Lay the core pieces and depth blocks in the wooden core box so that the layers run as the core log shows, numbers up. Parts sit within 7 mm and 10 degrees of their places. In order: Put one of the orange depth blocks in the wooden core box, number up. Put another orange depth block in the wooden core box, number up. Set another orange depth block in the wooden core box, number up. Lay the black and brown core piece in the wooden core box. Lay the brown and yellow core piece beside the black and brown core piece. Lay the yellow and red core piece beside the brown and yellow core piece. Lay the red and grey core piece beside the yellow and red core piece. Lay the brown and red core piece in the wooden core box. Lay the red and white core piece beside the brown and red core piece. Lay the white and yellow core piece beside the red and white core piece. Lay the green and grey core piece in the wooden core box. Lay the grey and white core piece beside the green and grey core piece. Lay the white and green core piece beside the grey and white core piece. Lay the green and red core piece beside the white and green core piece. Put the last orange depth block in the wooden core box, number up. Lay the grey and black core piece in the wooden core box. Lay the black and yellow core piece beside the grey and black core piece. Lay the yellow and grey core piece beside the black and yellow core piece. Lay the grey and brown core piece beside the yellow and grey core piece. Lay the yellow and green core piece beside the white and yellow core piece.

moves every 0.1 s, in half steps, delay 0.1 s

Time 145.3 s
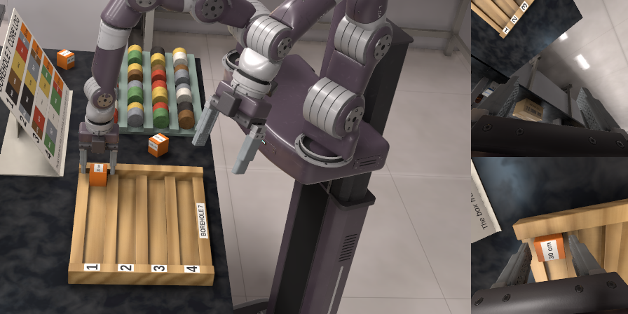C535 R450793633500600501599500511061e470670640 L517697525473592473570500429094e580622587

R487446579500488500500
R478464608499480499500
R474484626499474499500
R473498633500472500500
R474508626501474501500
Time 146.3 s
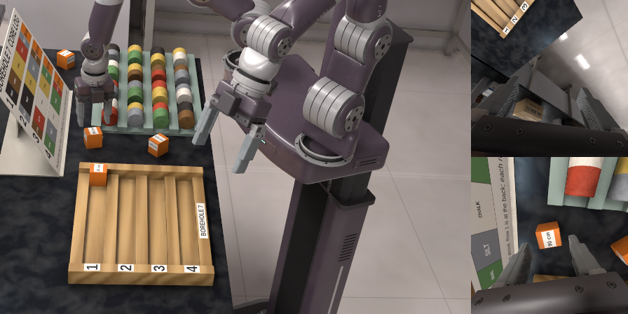C535 R441787676501600500592499538061e466664674 L517697525473592473570500429094e580622587

hold
R500516500
R500534500
R501544501
R501544501
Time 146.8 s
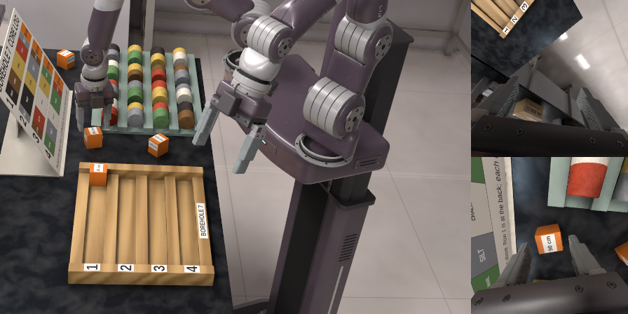C535 R441793676501600500592499538061e464668674 L517697525473592473570500429094e580622587

R503530500
R503514500
hold
hold
R501498499499500501472
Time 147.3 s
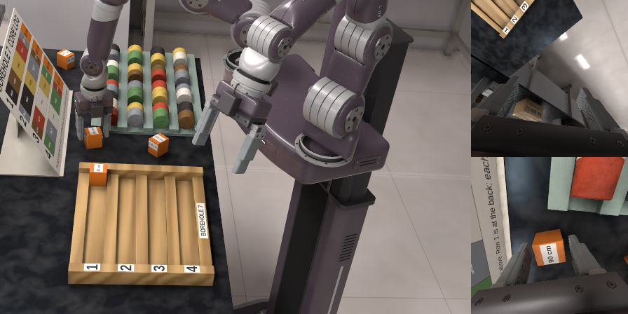C535 R441799676501600500592499538061e462674675 L517697525473592473570500429094e580622587

hold
hold
hold
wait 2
R503480500
R503458500
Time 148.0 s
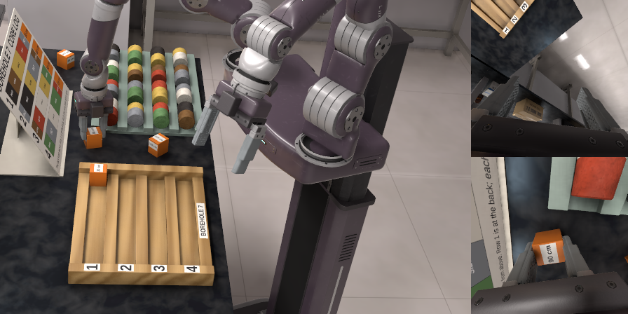C535 R441798676500600500592500538042e462674675 L517697525473592473570500429094e580622587

R507432496
R515416490
R541426467501504499500
R565448443501508499500
R580472424501512499500
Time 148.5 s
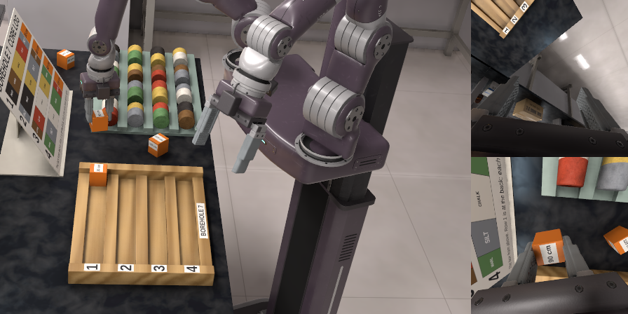C535 R446781671499600500593500536042e469659672 L518697526473592473570500429094e580622587

R588488419499516499500
R591496419499518499500
R593500417499518499500
R594502416499518499500
R594506421501518499500
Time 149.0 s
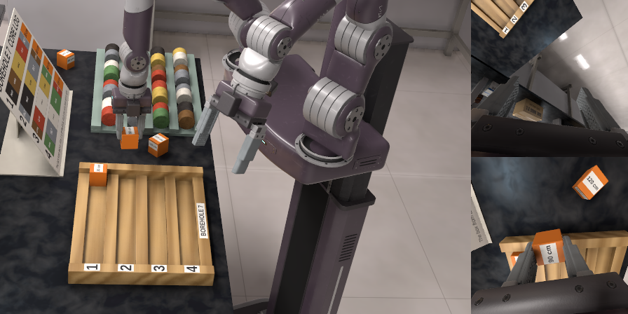C535 R470778649500600500598500521042e478651654 L517697525473592473570500429094e580622587

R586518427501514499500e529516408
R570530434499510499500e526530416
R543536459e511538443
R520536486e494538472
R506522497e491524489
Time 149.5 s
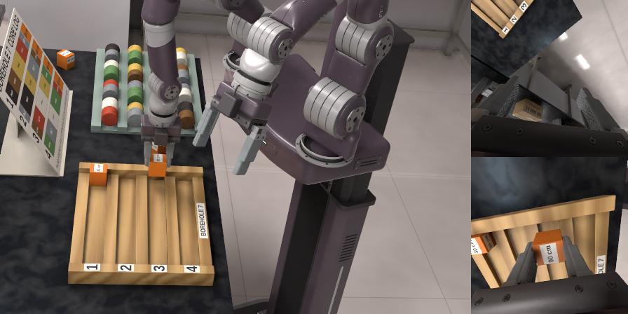C535 R488785633500600501599500512042e485657631 L518698525473592473570500429094e580621587

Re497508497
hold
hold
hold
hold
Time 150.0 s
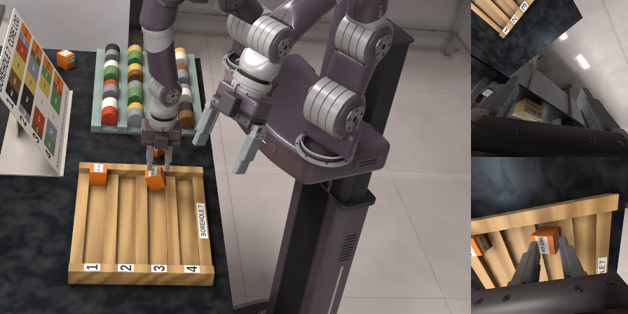C535 R488787633500600501599500512033e484660630 L518697525473592473570500429094e580621587

R499498501506506491528
R496496501511510483500
R492496500515506479500e480502495 Le500500500
R490498499517502474500
R492502500508500472500
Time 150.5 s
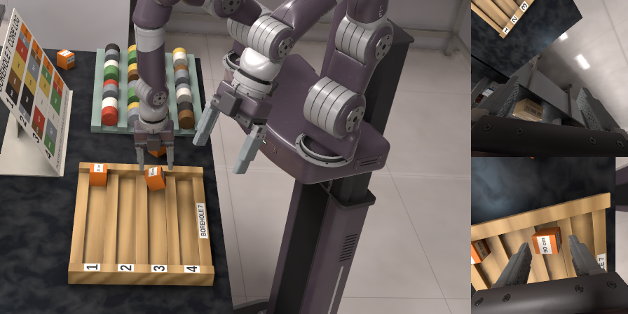C535 R486787633513599510599486506061e482660630 L518697525473592473570500429094e580621587

R491504497498500470500
R493506499488504472500
R494506500483506478500
R497504500486504489500
R500500500494502497500
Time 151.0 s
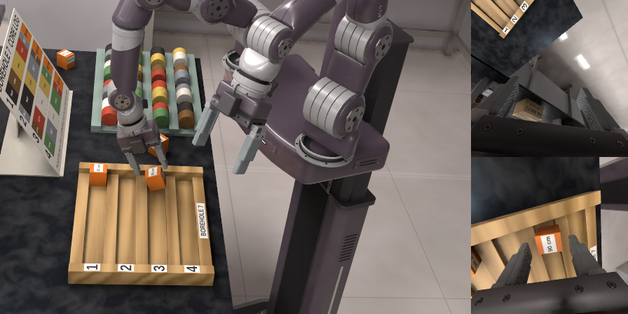C535 R484788632537593504593463506061e474666635 L517697525473592473570500429094e580621587

hold
hold
R507508501500500500500
R510520501500500497500
R511524503
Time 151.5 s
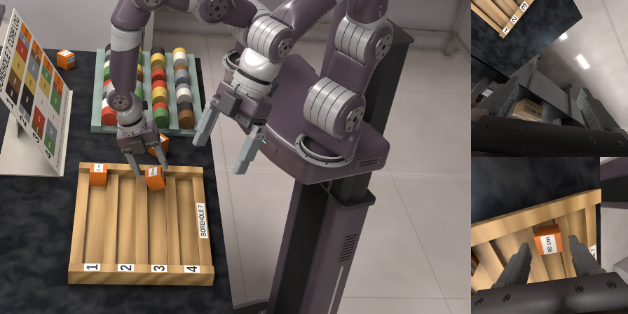C535 R485790632538592502592462506061e473667636 L518697525473592473570500429094e580621587

R511522503
R509516503
R507510501
hold
hold
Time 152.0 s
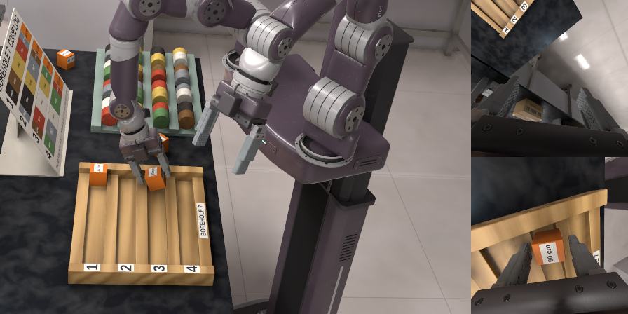C535 R487795632539592503592461506061e471672635 L518697525473592473570500429094e580621587

hold
R501500501500500500472
hold
hold
R501498501
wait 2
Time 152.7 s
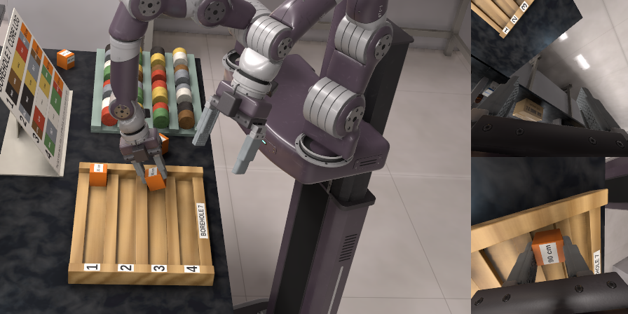C535 R487795632539592503592461506042e471672635 L518697525473592473570500429094e580621587

R501490501501498501500
R503480503504498504500
R504474504511496511500
R504472504516494518500
R503476503512490525500
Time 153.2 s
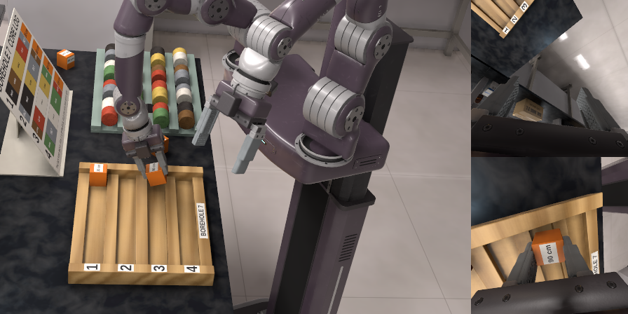C535 R487791633533594509594467506042e474668633 L517697525473592473570500429094e580621587

R503480503505490530500
R506486500493494530500
R504490499485500527500e527480507 Le500498500
R501494504483502523500e528488520 Le500498500
R500496508487500518500
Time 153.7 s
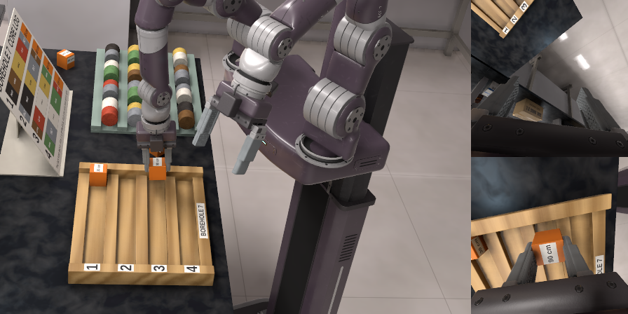C535 R488787633507600505599493511042e483660629 L518698525473592473570500429094e580621587

R501496504493500510500
hold
hold
R500514503
R499526507
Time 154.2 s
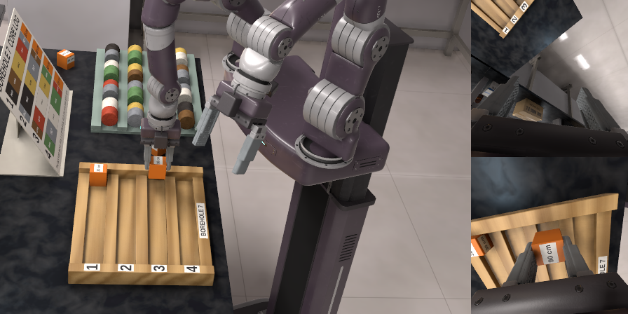C535 R487787633500600501599500511042e485659631 L518698525473592473570500429094e580621587

R500526508
R500520506
R501516504
R501512501
R501514501
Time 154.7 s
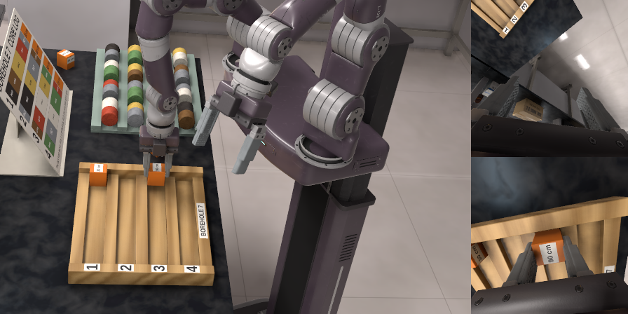C535 R487794634501600501599499511042e482666631 L517697525473592473570500429094e580621587

R501516504
R500510508
R500504508
R501502507
hold
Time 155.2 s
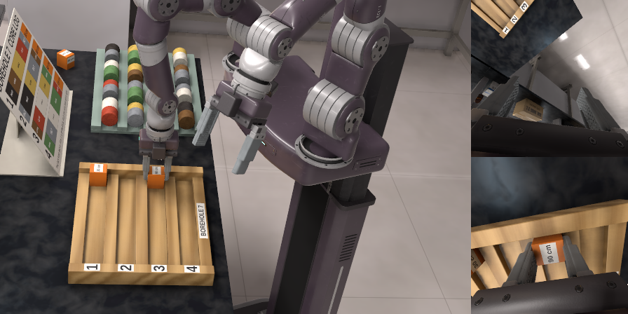C535 R487796635501600500599499511042e480669631 L518697525473592473570500429094e580621587

hold
hold
R503500503500500500519
hold
hold
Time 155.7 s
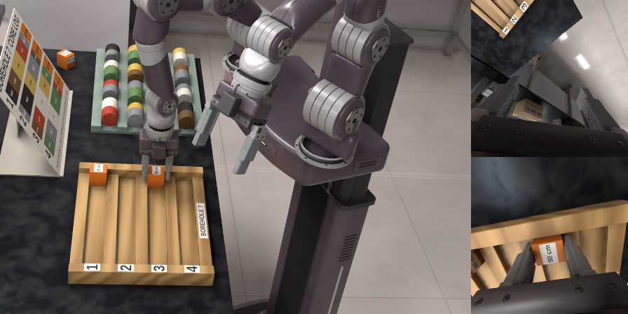C535 R487796636501600500599499511060e480669631 L518698525473592473570500429094e580621587

hold
R501488501
R501468501
R499452513501514501500
R497448534501536501500
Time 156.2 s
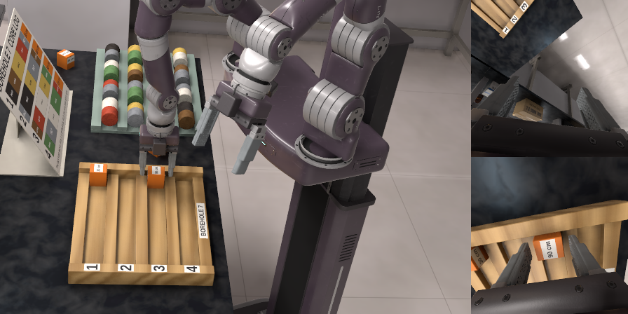C535 R487792636500600501600499509061e481666632 L517698525473592473570500429094e580621587

R493456550500558500500
R489472554500576500500
R485484552500586500500
R483492551500590500500
R485496552500590500500
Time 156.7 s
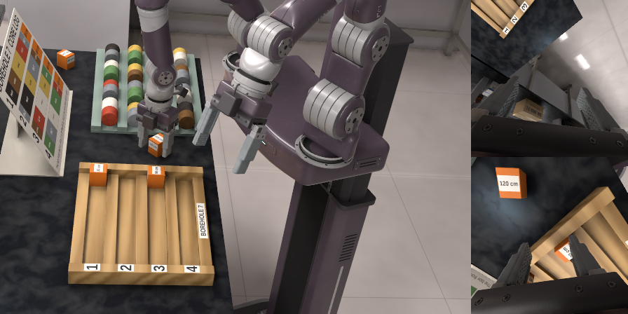C535 R484783649500600500585500447061e480656646 L518697525473592473570500429094e580621587

R488498552500588500500
R491498552501588501500
R495500554501588501500
R499500552500588500500
R505502549500588500500
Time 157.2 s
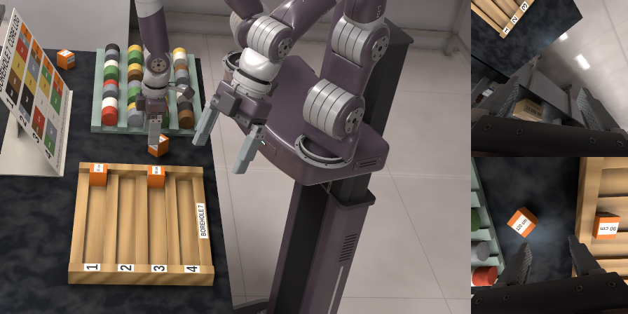C535 R481783663500600500517500401061e476656661 L518697525473592473570500429094e580621587

R513504547501588501500
R517506542501586501500
R520510537500570500500e488516538 Le501500501
R520518528500546500500
R514516517500524500500
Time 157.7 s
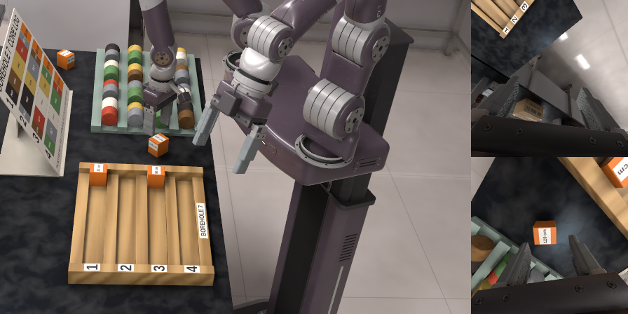C535 R484786674500600500445500416061e474658674 L518697525473592473570500429094e580621587

R509508506501510499500
hold
hold
hold
R500514497499502501500
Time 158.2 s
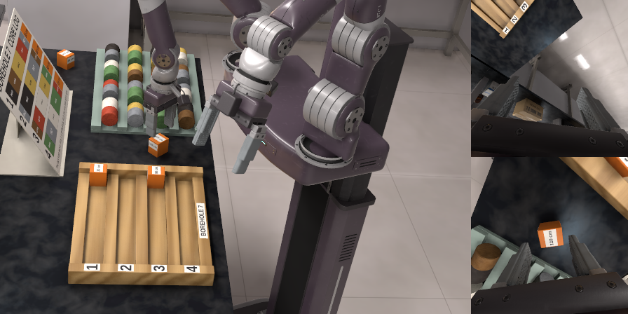C535 R485787676501600500439501421061e473661677 L518697525473592473570500429094e580621587

R501532493499506501500
R503544494
R501546499
R500532500
R501514501
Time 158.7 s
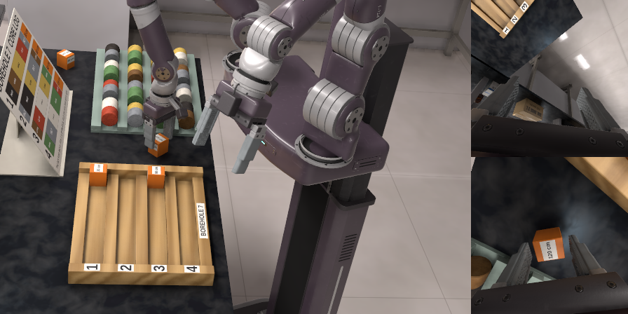C535 R485798675500600500437500422061e469671676 L517697525473592473570500429094e580621587

R503502500
hold
hold
R500498500501500501472
R500500500
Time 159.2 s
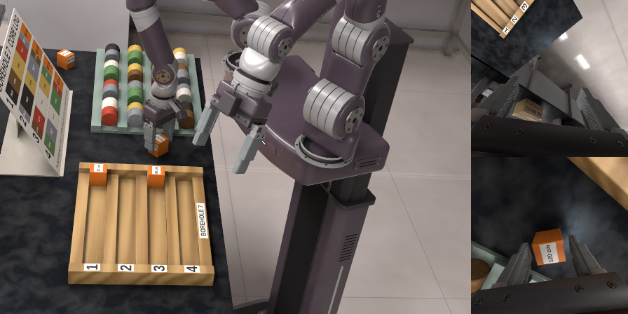C535 R485798675500600500437500422060e468673676 L518697525473592473570500429094e580621587

hold
hold
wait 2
R503480500
R501454499
R500428492499496499500
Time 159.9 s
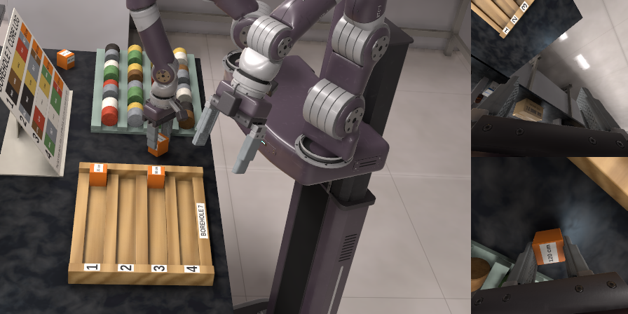C535 R485797675499600500437500422042e468672676 L517697525473592473570500429094e580621587

R500416480499486499500
R493432459500458500500
R488458438501430499500
R488478432500416497500
R489488434499412499500
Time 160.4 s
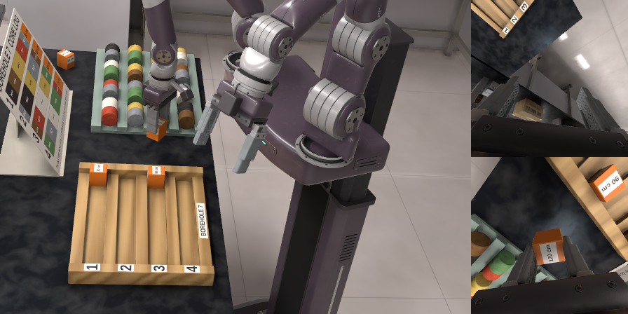C535 R483780666499600501463500407042e478653665 L518697525473592473570500429094e580621587

R494494435499412499500
R498496436499412499500
R506498436499412499500
R519498438500412500500
R532500445499410501500
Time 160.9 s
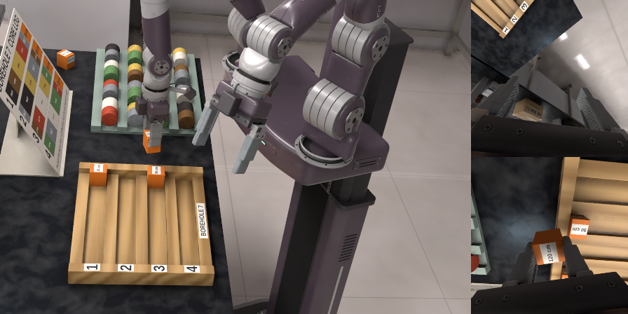C535 R482778648501600501544500410042e483651649 L517697525473592473570500429094e580621587

R543500453499410499500
R553502463499412499500
R562506474499412499500
R571514482499416499500
R572524489499426499500
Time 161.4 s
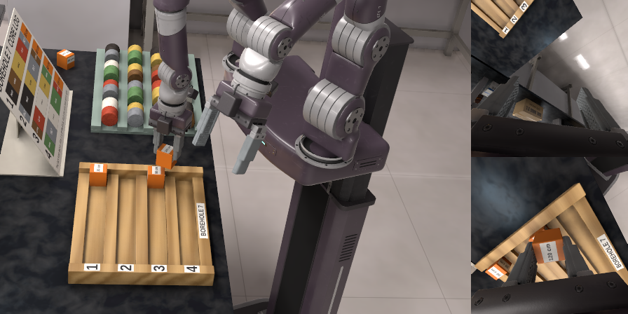C535 R494779636500600501596500473042e492651634 L518697525473592473570500429094e580621587

R552534495499452499500
R527538501499480499500e493548465
R509524503499494499500e489532480
hold
hold
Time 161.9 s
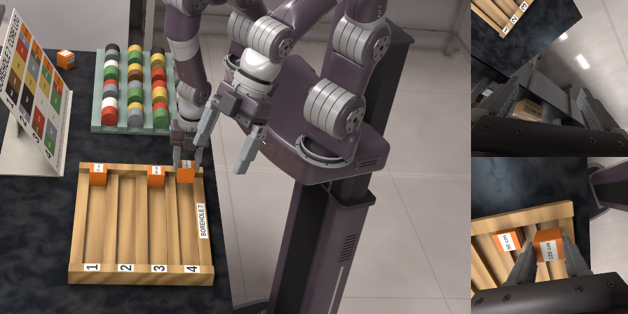C535 R505787635501600500599499510042e494661623 L518697525473592473570500429094e580621587

hold
R504508507501500501500
R503516511501498501500
R500516508
R500512506
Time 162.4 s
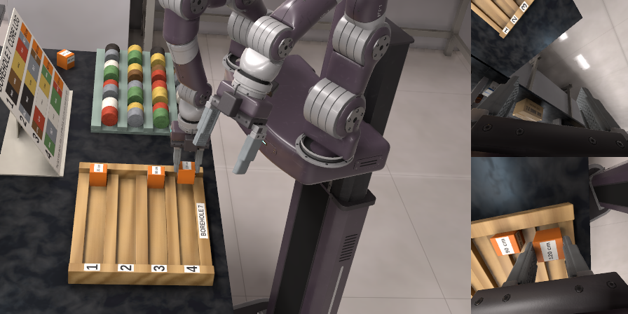C535 R506789636500600501599500511042e493664623 L518697525473592473570500429094e580621587

R501510504
R501512504
R501514504
R501516504
R500512506
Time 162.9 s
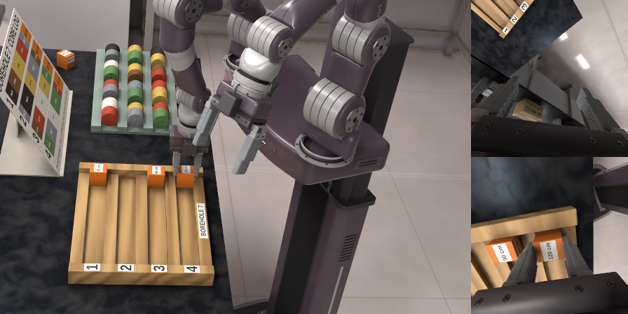C535 R506793637500600501599500511042e492668622 L518697525473592473570500429094e580621587

R500506508
hold
hold
hold
R500500503500500500519
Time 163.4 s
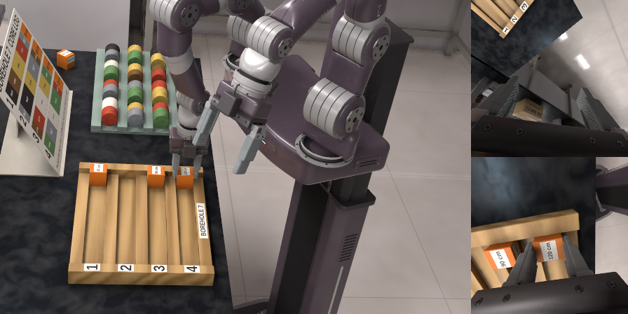C535 R505794638500600500599500511042e490671622 L518697525473592473570500429094e580621587

hold
hold
R501498501
R501494501
R500478503501502501500
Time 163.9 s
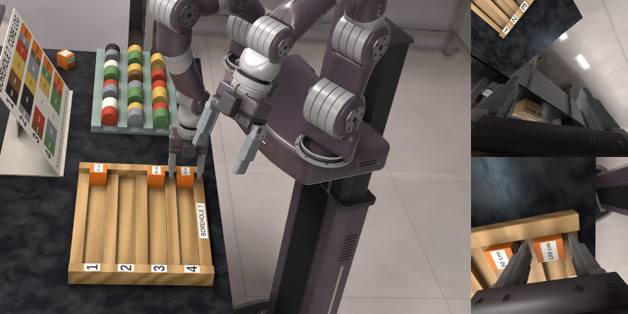C535 R505794638500600501599499511061e490671623 L518697525473592473570500429094e580621587

R493460510501510501500
R471452530500534500500
R450454551500562500500
R444470563500578500500
R445486564499586501500
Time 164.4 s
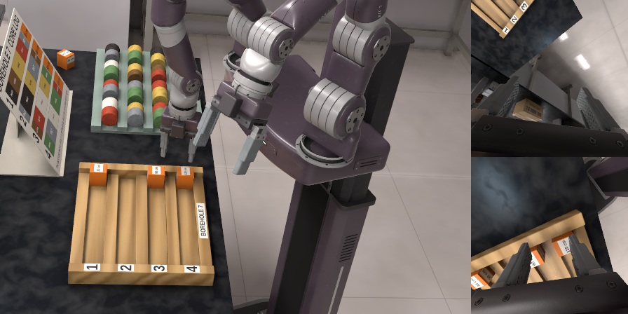C535 R498784645500600501598500478061e486659635 L518698525473592473570500429094e580621587

R453494565500590500500
R458496568501592501500
R462498572501590501500
R471498575501590501500
R481498579501590501500
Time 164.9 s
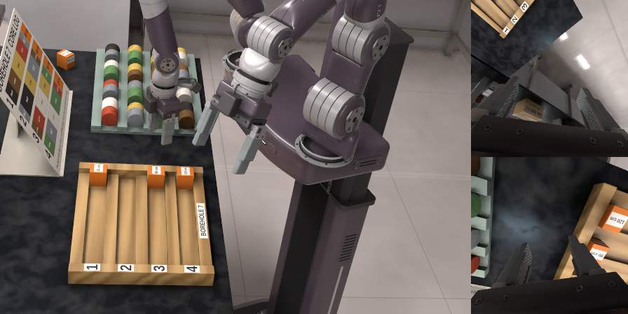C535 R486783664501600499548499412061e477656661 L518697525473592473570500429094e580621587

R489498582501590501500
R501498585501590501500
R511500583503590500500
R522500580503592500500
R530498578501592501500
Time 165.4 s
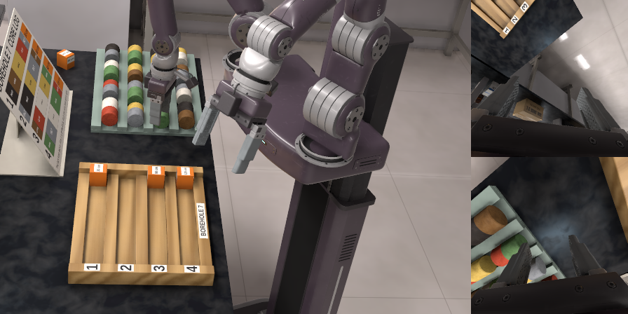C535 R485783686500600500465500406061e479656686 L517697525473592473570500429094e580621587

R537498573500590500500
R544500572501590499500
R552502570501588499500e545506580 Le500502500
R556506569503584500500
R550510555503564500500
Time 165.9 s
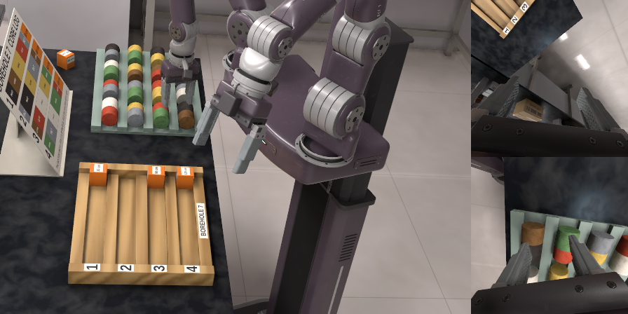C535 R496783706500600499407499464061e490656709 L518697525473592473570500429094e580621587

R537512536501538499500
R520508517501518499500
hold
R500500500
hold
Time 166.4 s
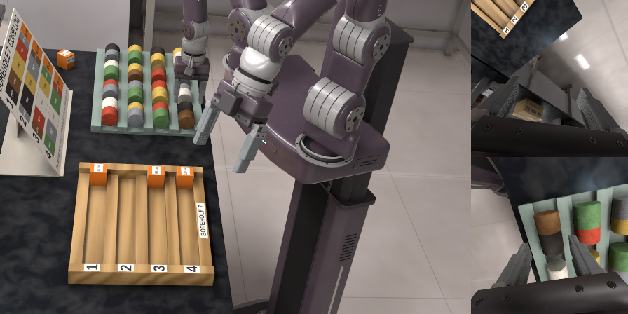C535 R502785713500600500401500488061e497658719 L518697526473592473570500429094e580621587

R501502499
R501518496
R500536492
R499550493
R500554497
